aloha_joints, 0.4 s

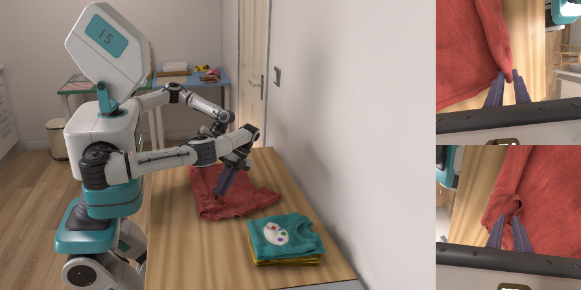R joints 92 -9 -105 44 -62 108 -59, 427 -4 50, -49 -19 -85, 79 32 -52, 20. L joints 94 48 -106 92 -65 103 -47, 351 276 42, -57 0 -82, -82 0 57, 20. Torso joints 269. Base. Camera 290 -1136 795, 11 90 -43, 99 -13 -2
[1.632, 0.844, -1.843, 1.602, -1.129, 1.797, -0.825, 0.15, 1.597, -0.151, -1.833, 0.773, -1.078, 1.880, -1.028, 0.16, 0.269, 0.000, 0.000, 0.000]

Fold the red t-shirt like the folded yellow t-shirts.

[1.634, 0.845, -1.841, 1.604, -1.138, 1.788, -0.825, 0.16, 1.609, -0.125, -1.832, 0.823, -1.093, 1.837, -1.003, 0.16, 0.269, 0.000, 0.000, 0.000]
